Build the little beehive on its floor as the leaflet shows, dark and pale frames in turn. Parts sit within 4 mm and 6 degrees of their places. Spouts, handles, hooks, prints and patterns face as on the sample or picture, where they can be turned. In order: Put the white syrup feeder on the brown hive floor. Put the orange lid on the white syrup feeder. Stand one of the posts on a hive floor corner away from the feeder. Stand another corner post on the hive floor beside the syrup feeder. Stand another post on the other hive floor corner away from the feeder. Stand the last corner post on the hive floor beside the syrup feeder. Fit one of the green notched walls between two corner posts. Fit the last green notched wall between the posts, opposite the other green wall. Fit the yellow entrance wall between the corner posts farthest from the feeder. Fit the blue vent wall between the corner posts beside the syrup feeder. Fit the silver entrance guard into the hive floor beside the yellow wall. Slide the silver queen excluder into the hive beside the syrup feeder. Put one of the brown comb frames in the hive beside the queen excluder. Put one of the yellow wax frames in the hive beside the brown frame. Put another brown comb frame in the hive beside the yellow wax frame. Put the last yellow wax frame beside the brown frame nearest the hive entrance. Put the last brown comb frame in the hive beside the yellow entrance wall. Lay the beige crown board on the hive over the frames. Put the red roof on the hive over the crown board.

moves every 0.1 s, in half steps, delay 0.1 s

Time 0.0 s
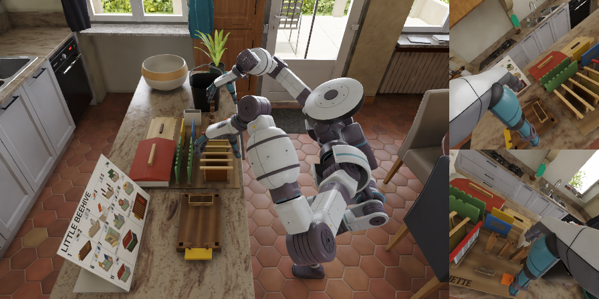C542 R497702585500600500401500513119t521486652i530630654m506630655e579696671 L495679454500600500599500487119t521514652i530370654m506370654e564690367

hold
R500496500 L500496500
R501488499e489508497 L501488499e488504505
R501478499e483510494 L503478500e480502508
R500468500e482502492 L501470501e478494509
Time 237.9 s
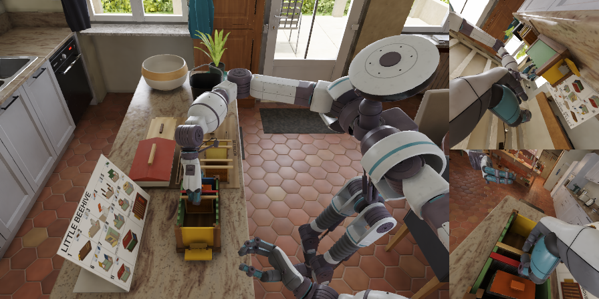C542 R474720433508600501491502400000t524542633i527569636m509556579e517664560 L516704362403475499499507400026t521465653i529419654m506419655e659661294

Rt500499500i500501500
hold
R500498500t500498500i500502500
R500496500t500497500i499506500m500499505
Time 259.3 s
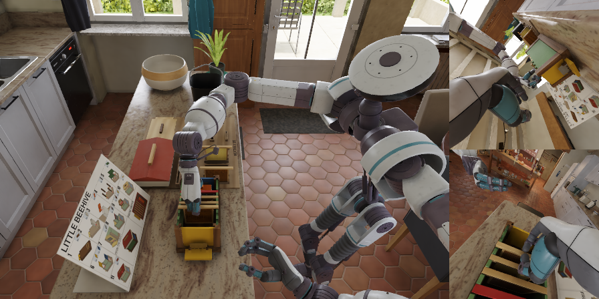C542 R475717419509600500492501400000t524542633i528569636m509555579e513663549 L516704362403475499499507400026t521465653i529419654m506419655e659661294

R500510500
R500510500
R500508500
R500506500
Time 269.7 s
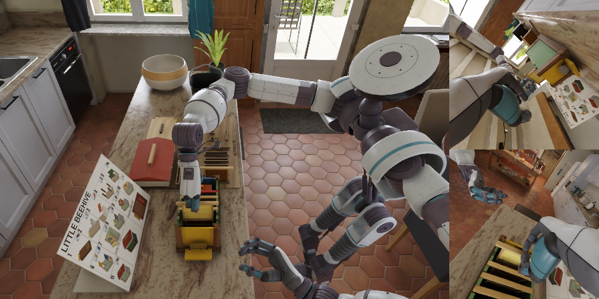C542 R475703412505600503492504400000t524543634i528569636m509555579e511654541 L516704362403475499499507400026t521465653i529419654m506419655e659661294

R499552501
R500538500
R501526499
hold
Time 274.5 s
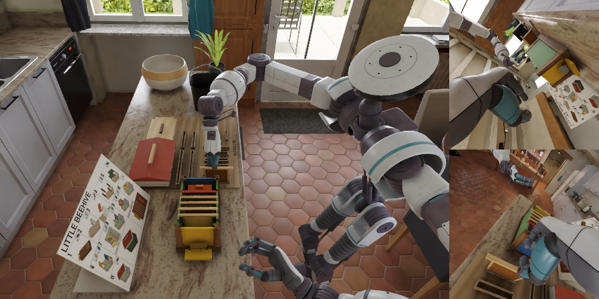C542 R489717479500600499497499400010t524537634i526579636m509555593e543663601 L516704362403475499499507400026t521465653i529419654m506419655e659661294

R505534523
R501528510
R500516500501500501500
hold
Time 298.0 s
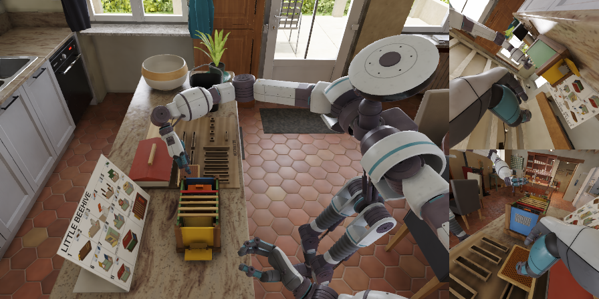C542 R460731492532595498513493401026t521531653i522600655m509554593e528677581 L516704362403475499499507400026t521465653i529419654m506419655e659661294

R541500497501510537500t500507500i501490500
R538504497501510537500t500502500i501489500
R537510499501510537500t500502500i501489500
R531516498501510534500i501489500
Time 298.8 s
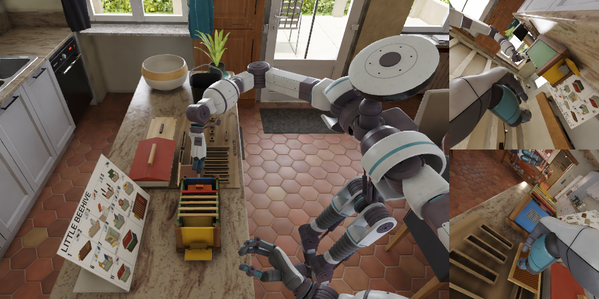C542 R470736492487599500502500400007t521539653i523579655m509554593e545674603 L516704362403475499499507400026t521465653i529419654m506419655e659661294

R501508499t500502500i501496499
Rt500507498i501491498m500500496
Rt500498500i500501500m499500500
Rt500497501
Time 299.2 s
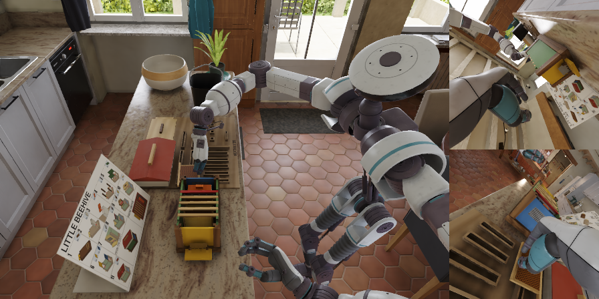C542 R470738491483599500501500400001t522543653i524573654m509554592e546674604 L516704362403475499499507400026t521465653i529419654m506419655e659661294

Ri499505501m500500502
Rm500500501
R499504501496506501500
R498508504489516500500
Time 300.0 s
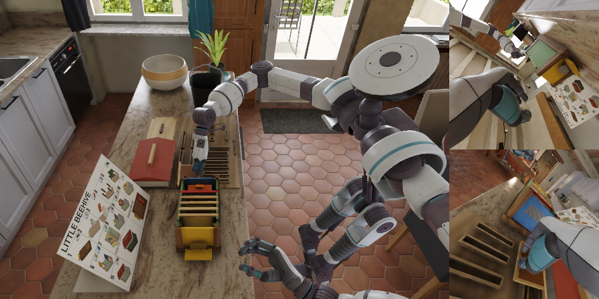C542 R470740492483598495491493401005t521540653i524576655m508554593e549676606 L516704362403475499499507400026t521465653i529419654m506419655e659661294

R501508499500502506500
R503508500500502508500
R506508500498502510500
R507510502500502511500
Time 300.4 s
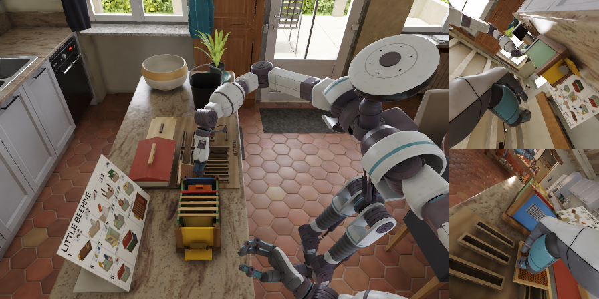C542 R470742492480598495491493401005t521540653i524576655m508554593e551676607 L516704362403475499499507400026t521465653i529419654m506419655e659661294

R506510500500502511500
R504510499500502511500
R504510499500502511500
R503510500500502511500
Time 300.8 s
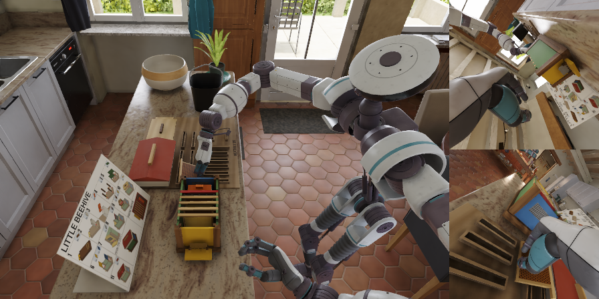C542 R471744492471596495490491401005t521540653i524576655m508554593e554677610 L516704362403475499499507400026t521465653i529419654m506419655e659661294

R503508500501500510500
R501504501500500506500
R500500500499500499500
Rt500499500
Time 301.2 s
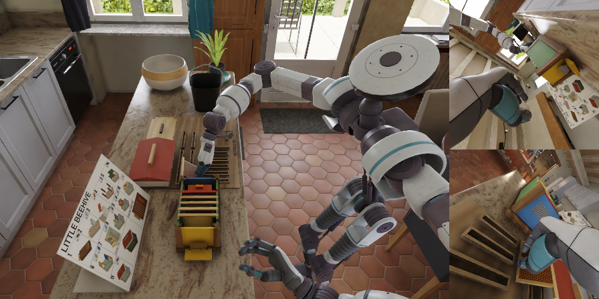C542 R471745492466594495490491401005t521540653i524576655m508554593e555677611 L516704362403475499499507400026t521465653i529419654m506419655e659661294

hold
hold
hold
hold
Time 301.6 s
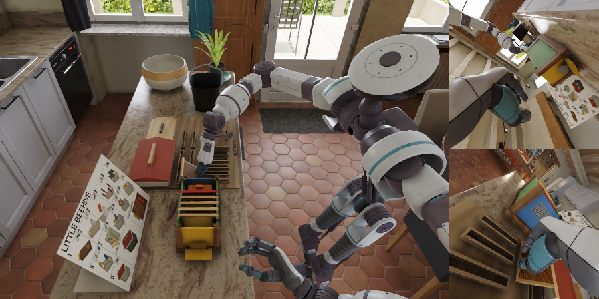C542 R471745492467594495489491401005t522540653i524576655m508554593e555677611 L516704362403475499499507400026t521465653i529419654m506419655e659661294

hold
hold
R497500500
R497500500500500503500t499500499
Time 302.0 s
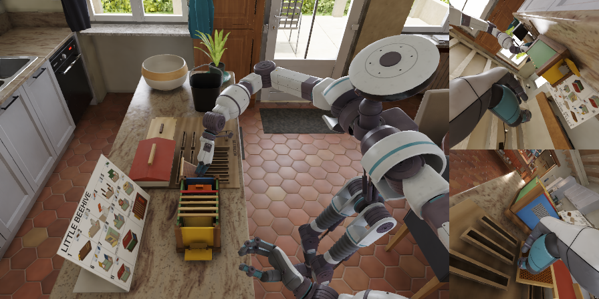C542 R471745492467594495489491401005t522540653i524576655m508554593e555677611 L516704362403475499499507400026t521465653i529419654m506419655e659661294

R497500500500498506500
R499502501501498507500
R497502500501498507500
R497502500500500508500
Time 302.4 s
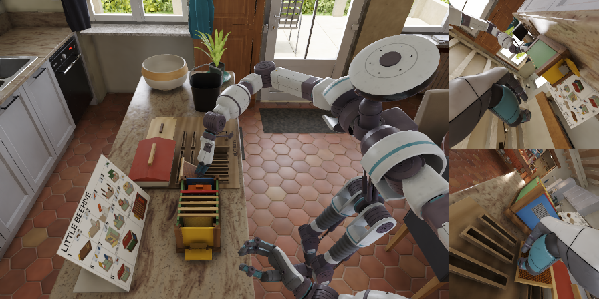C542 R471744492464593494491490401005t521540652i524576655m508554593e555677611 L516704362403475499499507400026t521465653i529419654m506419655e659661294

R497504500498498510500t499499501
R499504501500498511500
R500500500500500500500
R499500501500502494500
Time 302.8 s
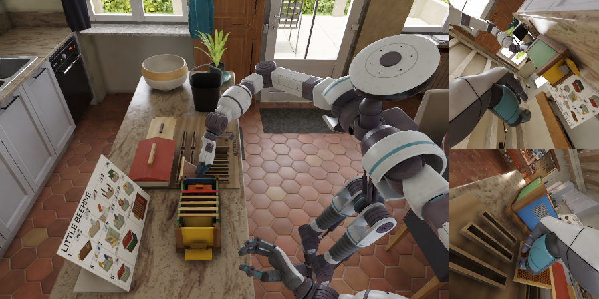C542 R470744492458591494492490401005t522540653i524576655m508554593e556678612 L516704362403475499499507400026t521465653i529419654m506419655e659661294

R497500500
hold
hold
hold
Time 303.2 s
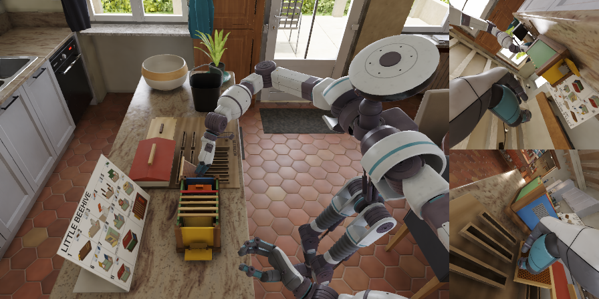C542 R470744492460592495491490401005t521540653i524576655m508554593e556678611 L516704362403475499499507400026t521465653i529419654m506419655e659661294

hold
R500502500t501500500
R503504500
R506506500
R506506500500498500500
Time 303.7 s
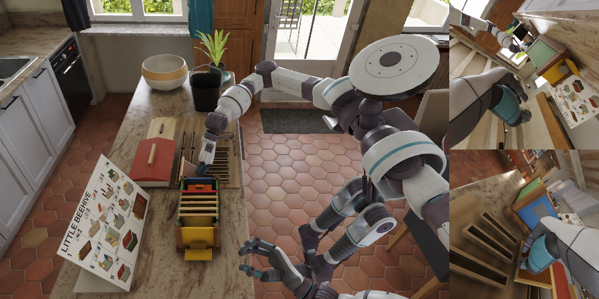C542 R471745492460592494491490401005t521540653i524576655m508554593e556678612 L516704362403475499499507400026t521465653i529419654m506419655e659661294

R506506500
R506506500500496500500
R506506500
R506506500
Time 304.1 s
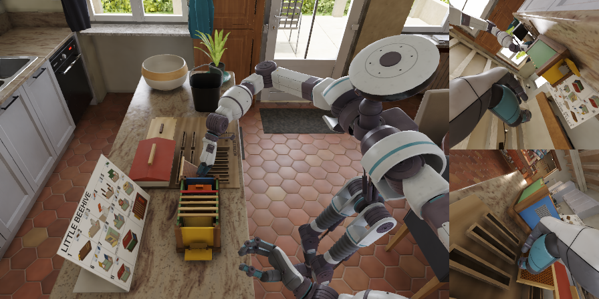C542 R472746492460591494493490401005t521540653i524576655m508554593e557678612 L516704362403475499499507400026t521465653i529419654m506419655e659661294

R501504501499496499500
R497502503499494499500
R493502501500494500500
R492502500t500499500
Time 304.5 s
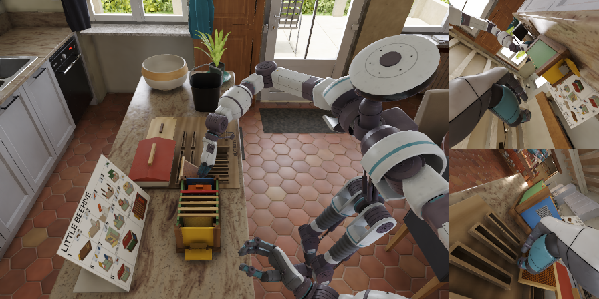C542 R472746492461592492496490401005t522540653i524576655m508554593e557678612 L516704362403475499499507400026t521465653i529419654m506419655e659661294

R492502500
R492502500499500501500
R493502498t499499501
R494502500500500503500t499499501
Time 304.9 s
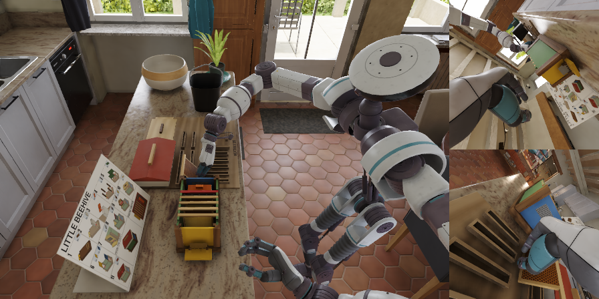C542 R471746492460591492497490401005t522540653i524576655m508554593e556679611 L516704362403475499499507400026t521465653i529419654m506419655e659661294

R494500500500500506500
R494500500500500506500
R497500500498500507500
R497502500500500508500
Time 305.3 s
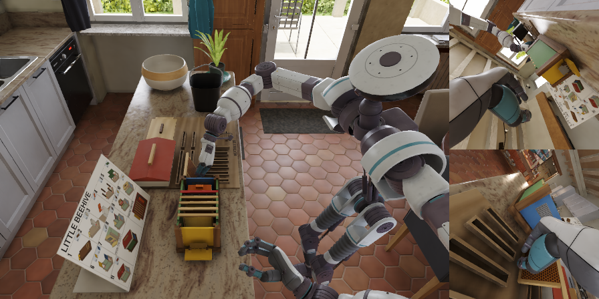C542 R469746492457590492497489401006t522539654i524576655m508554593e557679612 L516704362403475499499507400026t521465653i529419654m506419655e659661294

Rt499500499
R500500500500500506500t499501499
R500500500500500506500
R500502500500500506500
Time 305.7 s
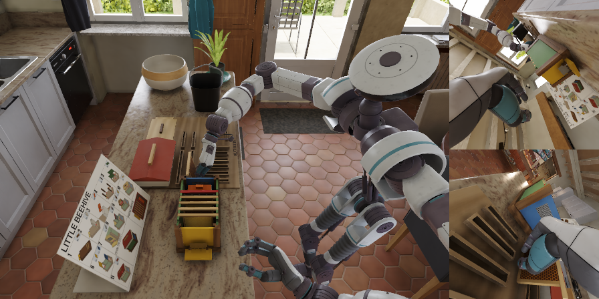C542 R469746492453588492497489401006t521539653i524576655m508554593e557679612 L516704362403475499499507400026t521465653i529419654m506419655e659661294

R499502501500500506500
hold
R500500500498500504500
R499500499500500506500
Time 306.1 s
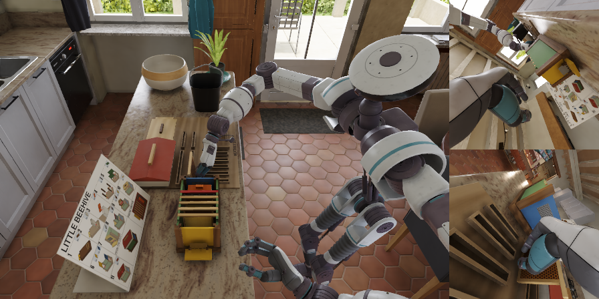C542 R469747492450586491498489401005t521540653i524576655m508554593e558680613 L516704362403475499499507400026t521465653i529419654m506419655e659661294

hold
hold
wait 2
Rt500500501
hold
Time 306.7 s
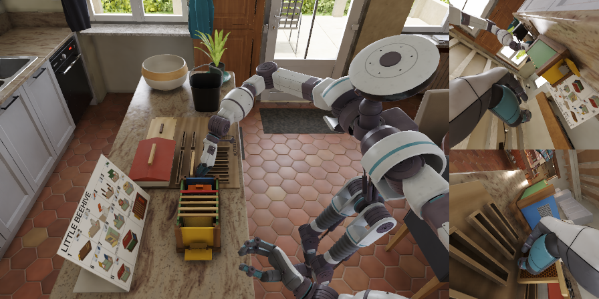C542 R469747492448585491498489401005t521540653i524576655m508554593e558680613 L516704362403475499499507400026t521465653i529419654m506419655e659661294

hold
R503500500t500500499
Rt500500499
R503500500
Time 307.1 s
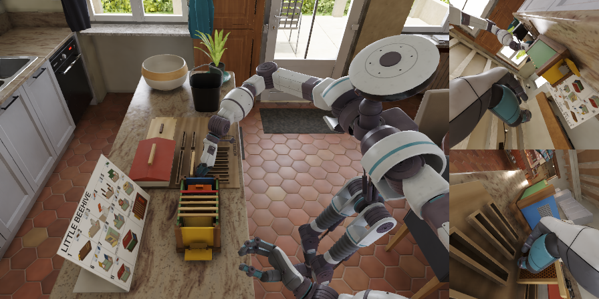C542 R469747492448585491498489401005t522540654i524576655m508554593e559680613 L516704362403475499499507400026t521465653i529419654m506419655e659661294

R503500500
R503498500
R503498500
R503498500
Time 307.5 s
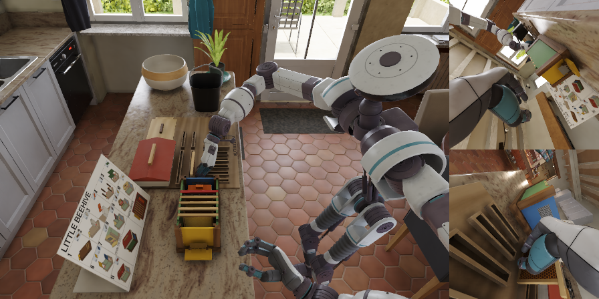C542 R470747492448585491498489401005t522540653i524576655m508554593e559680613 L516704362403475499499507400026t521465653i529419654m506419655e659661294

hold
hold
hold
R503494500
R510486499
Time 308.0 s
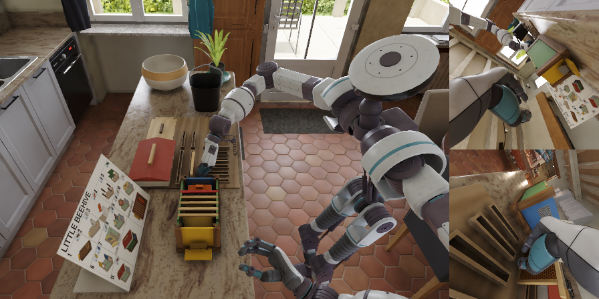C542 R470746492448585491498489401005t522540653i524576655m508554593e559680613 L516704362403475499499507400026t521465653i529419654m506419655e659661294

R520470501
R528456501
R537440501e520472519
R544434500e523470519
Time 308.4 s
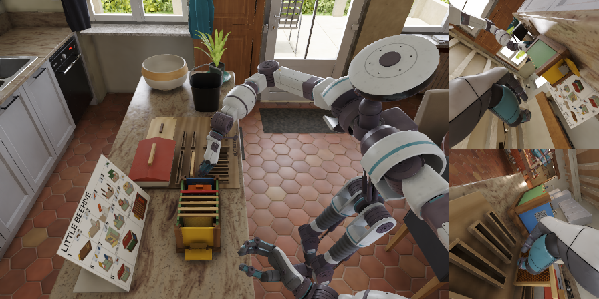C542 R474739492448585491498489401005t522540653i524576655m508554593e562677616 L516704362403475499499507400026t521465653i529419654m506419655e659661294

R541436500e523472519
R535446500
R525466501
R514476501
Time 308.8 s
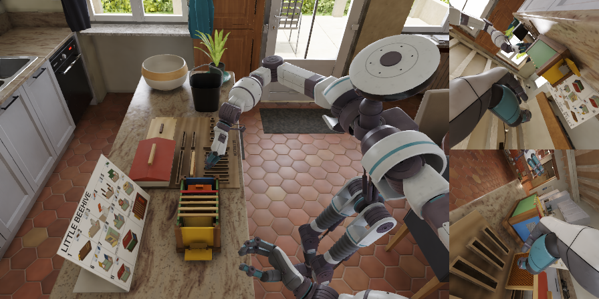C542 R482728492448585491498489401005t522540653i524576655m508554593e566673619 L516704362403475499499507400026t521465653i529419654m506419655e659661294

hold
R501496499
R500500500
hold
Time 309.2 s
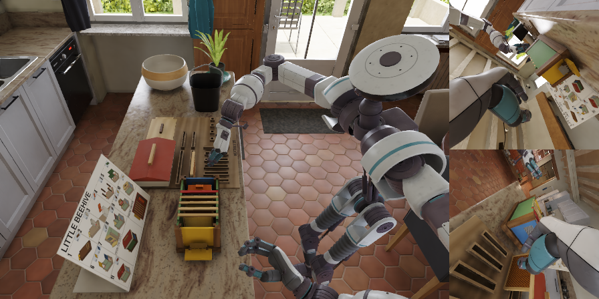C542 R484725492448585491498489401005t522540653i524576655m508554593e567672620 L516704362403475499499507400026t521465653i529419654m506419655e659661294

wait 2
Rt500498501i500503501
Rt499487503i498516503
Rt500473503i498532503
Rt500458499i499536500
Rt501460496i500528497
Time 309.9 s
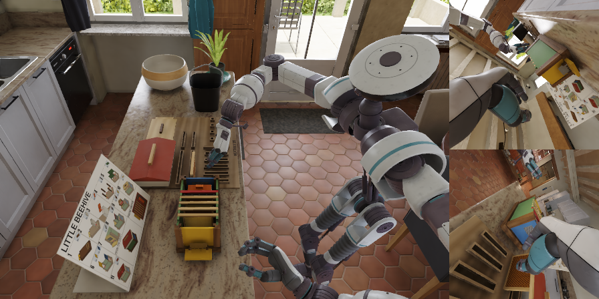C542 R484725492448585491498489401027t521527656i522594658m508554593e567672620 L516704362403475499499507400026t521465653i529419654m506419655e659661294

Ri500520496
Rt500488497i500514496
hold
hold
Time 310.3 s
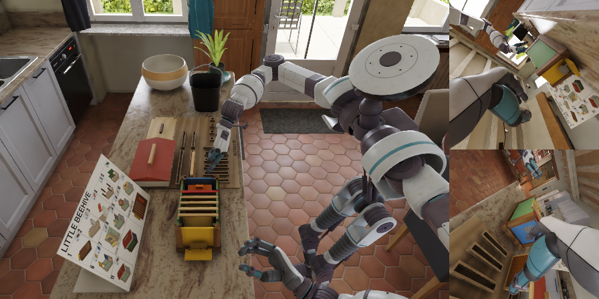C542 R484725492448585491498489401082t522487652i522626654m508554593e567672620 L516704362403475499499507400026t521465653i529419654m506419655e659661294

R497490500t500507502i500497501
R497480500500502500500t500511502i500493501
R493472498502512496500t500513501i500490500
R490474498500524492500t500512500i500490500
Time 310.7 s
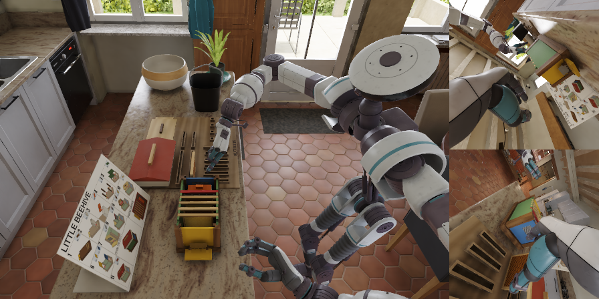C542 R483723492448585492497489401075t522493653i522622655m508554593e567671620 L516704362403475499499507400026t521465653i529419654m506419655e659661294

R486478497500532489500t500510499i500491499
R486484497499536487500t500509500i500491500
R483488496499538487500t500508499i500490496
R483490496499538487500t500510493i500490490
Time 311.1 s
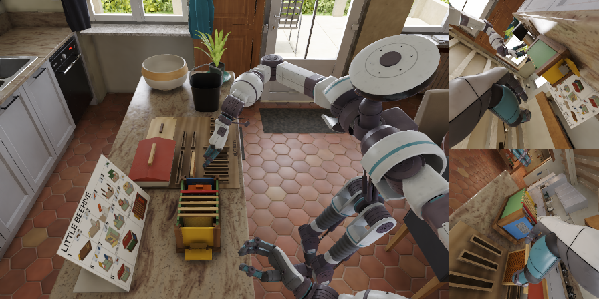C542 R481719492454589502477490403054t522507653i522609655m508554593e563671617 L516704362403475499499507400026t521465653i529419654m506419655e659661294

R482490498499538487500t502512485i502490485e467496476
R482492498496538487500t502510483i502491485e467494476
R479494498496538487500t502506487i502491491
R480500499496538487500t501506494i502491496
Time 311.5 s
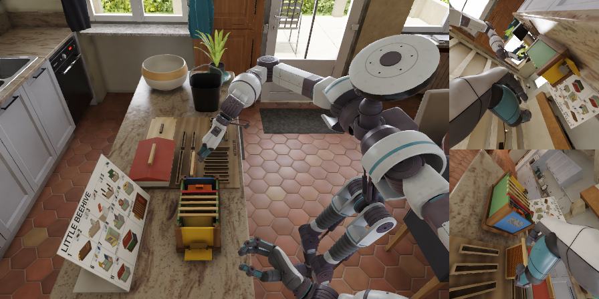C542 R477717492467593512448492415030t524523637i524592637m508554593e555671612 L516704362403475499499507400026t521465653i529419654m506419655e659661294

R477494499496538490500t500508498i501490499
R479498501493538490500t500510499i501495499
R479500501493538490500i501495500
R479500501493536490500t500505499i500496500
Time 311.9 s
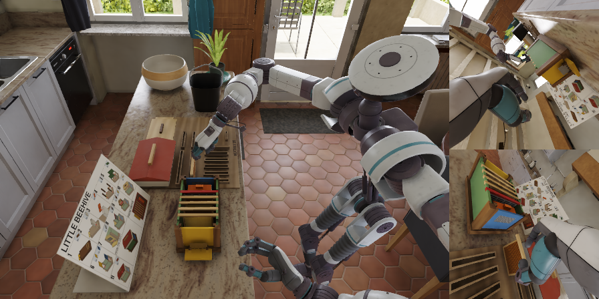C542 R474717492477596515429494430018t524530634i526583635m508554593e550672608 L516704362403475499499507400026t521465653i529419654m506419655e659661294

R480502499492536491500t500496500i500499500
R480502499492538491500t500498499i500497499m500500498
R480502502490538493500t500499500i500499500m501500500e481500482
R480502502490538493500t500504500m500500501
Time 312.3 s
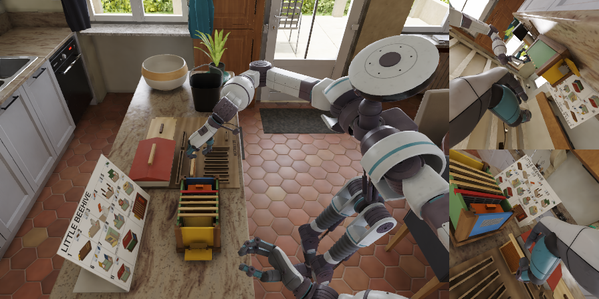C542 R470717492488598514412496452015t524532633i526580635m508554592e546673603 L516704362403475499499507400026t521465653i529419654m506419655e659661294

R480504502489538494500t500504501m500500501
R482506501489538494500t500499500
R483506502489536494500t500501499i500497499m500500499
R481508504489536497500t500501500i500500501m500500501
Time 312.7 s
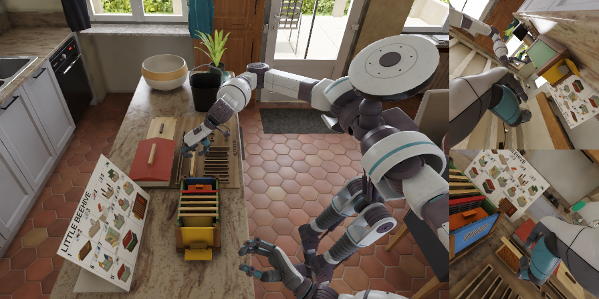C542 R467718492496600508403498477011t524535633i526579635m509554593e542674599 L516704362403475499499507400026t521465653i529419654m506419655e659661294

R481514504490532498500t500500501i500499500m500500501
R484520501492528497500t500502500i500499500m500500499
R490524501496516498500t500502500i500501500m500500499e495506491
R494522500
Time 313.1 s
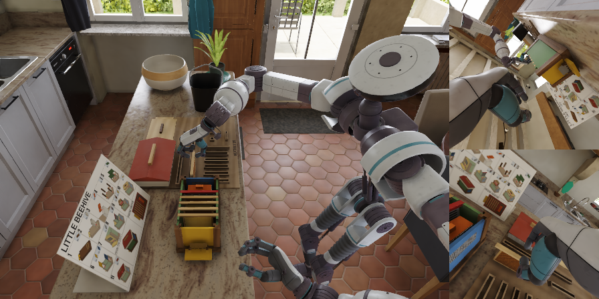C542 R463721492500600500400500500010t524535633i526578635m509554593e540677596 L516704362403475499499507400026t521465653i529419654m506419655e659661294

R499514501m500500501
R500506500500500500500
R500500500
hold
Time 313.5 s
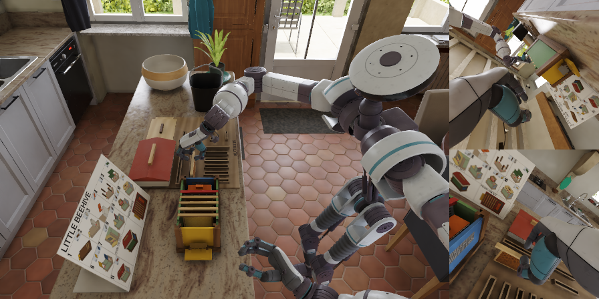C542 R463724493500600500400500503009t524537633i526579635m509554593e540678596 L516704362403475499499507400026t521465653i529419654m506419655e659661294

R500502500
R500510500
R501520501t500501500i500498500
R501526501t500505500i501495500
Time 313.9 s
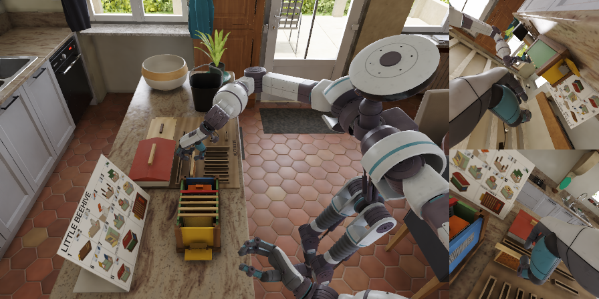C542 R463725492500600500400500503009t524537633i526579635m509554593e540679596 L516704362403475499499507400026t521465653i529419654m506419655e659661294

R500522500499500501500
R500516500i501495500
Rt500502500i500495500
Rt500502500i500495500
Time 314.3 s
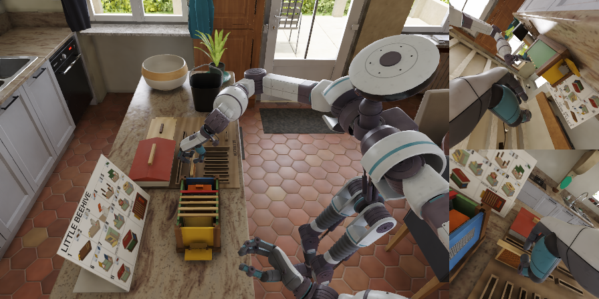C542 R463729493500600499400500503002t524542633i527574636m509554593e540680596 L516704362403475499499507400026t521465653i529419654m506419655e659661294

Rt500503500i501495500
Rt500504500i501495500
Rt500501499i500499499
Rt500503497i500497497m500500497
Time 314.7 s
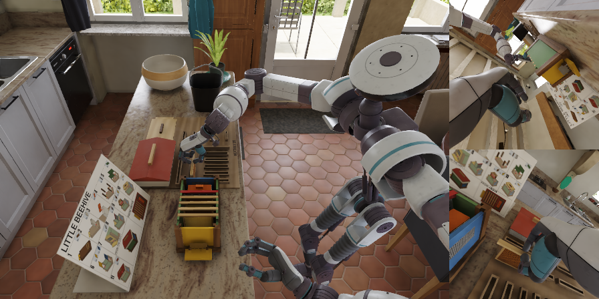C542 R463729493500600499400500503000t524543634i528570637m509554593e541680596 L516704362403475499499507400026t521465653i529419654m506419655e659661294

Rt501505496i501495496m500499496
Rt501505497
Rt501506498m500500496
Ri501494497m500500496
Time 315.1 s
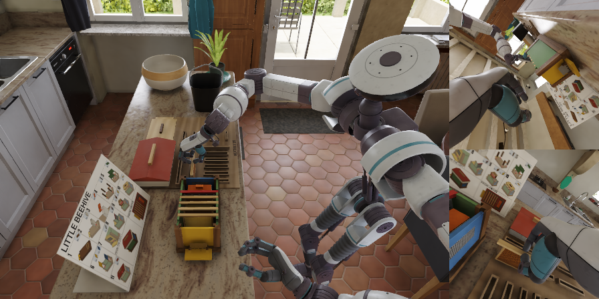C542 R463729493500600499400500503000t524543633i528570635m509554590e541680596 L516704362403475499499507400026t521465653i529419654m506419655e659661294

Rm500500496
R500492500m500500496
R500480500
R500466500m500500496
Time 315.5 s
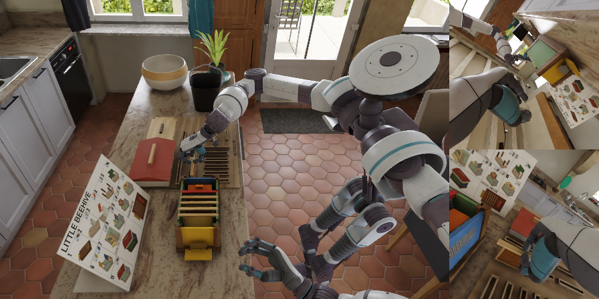C542 R463729493500600499400500503000t524543633i528570636m509554585e540680596 L516704362403475499499507400026t521465653i529419654m506419655e659661294

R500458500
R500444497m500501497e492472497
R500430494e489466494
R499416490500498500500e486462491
